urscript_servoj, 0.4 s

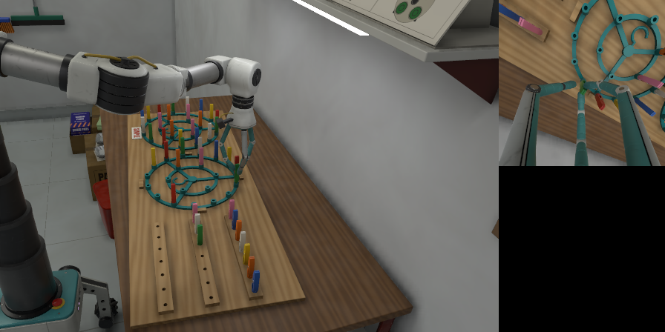R joints 78 17 -90 65 80 -84 -44, 695 -103 90, -2 -3 -100, -4 100 -3, 16, tips 0 -20 200, 11 5 199, -10 4 199. Torso joints 490. Base. Camera 436 -1111 769, 24 81 -54, 97 -24 7
servoj([1.3559, 0.3033, -1.5675, 1.1300, 1.3987, -1.4653, -0.7682])
rq_move(232)
set_thumb([0.000, -0.020, 0.200])
set_index([0.011, 0.005, 0.199])
set_middle([-0.010, 0.004, 0.199])
set_torso([0.490])
set_base([0.000, 0.000, 0.0000])

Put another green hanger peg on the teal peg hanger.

servoj([1.3484, 0.3004, -1.5698, 1.1234, 1.3931, -1.4572, -0.7702])
rq_move(253)
set_thumb([0.000, -0.020, 0.199])
set_index([0.004, 0.003, 0.197])
set_middle([-0.003, 0.004, 0.197])
set_base([0.000, 0.000, 0.0001])
